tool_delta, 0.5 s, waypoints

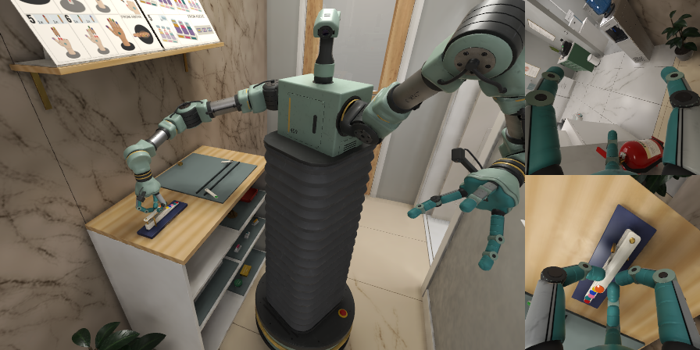R -439 668 858, 7 100 -4, -92 8 38, 14, tips 0 -20 133, 9 8 131, -10 8 131. L 351 340 380, -78 41 -47, -37 30 88, 142, tips 0 82 147, 71 -41 147, -71 -41 147. Base. Camera 732, -1 51 86, 100 1 0

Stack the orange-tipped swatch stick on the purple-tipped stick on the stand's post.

R500502519500500500487t500504498i499497499m501498499 L500500500 B500500500
